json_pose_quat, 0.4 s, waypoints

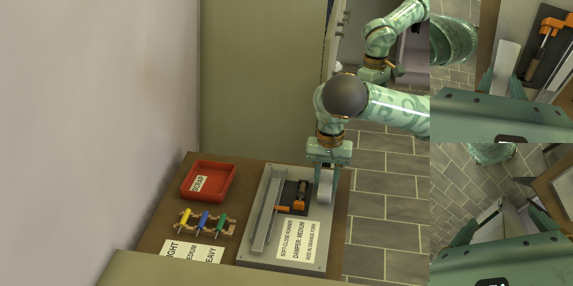R 412 4 149, 0 0 -100, 0 100 0, 110. L 362 296 43, -1 1 -100, 88 47 0, 34. Base. Camera -428 1695 981, 57 -68 -46, -76 -65 2
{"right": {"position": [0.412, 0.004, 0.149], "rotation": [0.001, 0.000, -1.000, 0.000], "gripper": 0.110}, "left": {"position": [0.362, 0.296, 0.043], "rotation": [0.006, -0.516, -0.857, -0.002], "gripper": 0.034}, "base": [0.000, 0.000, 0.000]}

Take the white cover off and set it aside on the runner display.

{"left": {"position": [0.362, 0.296, 0.036], "rotation": [0.004, -0.516, -0.857, -0.002], "gripper": 0.024}, "base": [0.000, 0.000, -0.001]}
